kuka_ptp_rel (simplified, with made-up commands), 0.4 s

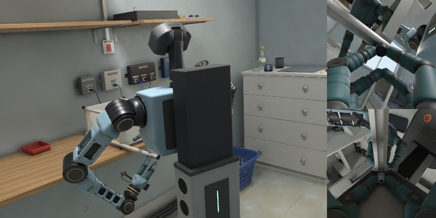R joints 110 23 -128 111 -21 45 -75, 285 36 836, -52 51 -68, 18 -72 -67, 112, tips 19 -92 115, 19 92 115, -19 12 132, -19 -13 132. L joints 33 42 -110 88 32 88 121, 247 50 793, 15 -74 65, -87 21 44, 10, tips 19 13 130, 19 -14 131, -19 -4 127, -19 6 127. Torso joints 592. Base. Camera -944 601 1346, 86 -46 -23, -48 -87 -8

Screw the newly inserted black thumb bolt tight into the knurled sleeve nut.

L: PTP_REL {A1 -0.24, A2 -0.02, A3 0.25, A4 -0.22, A5 0.06, A6 0.11, A7 -0.58}
L: GRIP(0.0)
